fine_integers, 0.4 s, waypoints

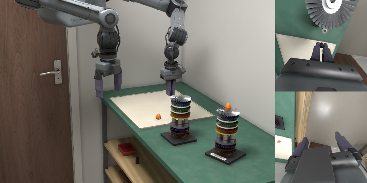R 464 -266 356, 0 0 -100, 0 -100 0, 94. L 423 222 209, 1 0 -100, -47 -88 0, 13. Base. Camera 1518 -1387 893, -59 73 -33, 78 63 0
46366,-26602,35613,31409,-8,2,9400,42323,22176,20928,-30459,7648,-129,1290,0,0,0

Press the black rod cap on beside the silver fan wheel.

46371,-26582,35581,31412,-3,1,9400,45935,20021,23771,-30577,7131,-104,40,12,-11,3
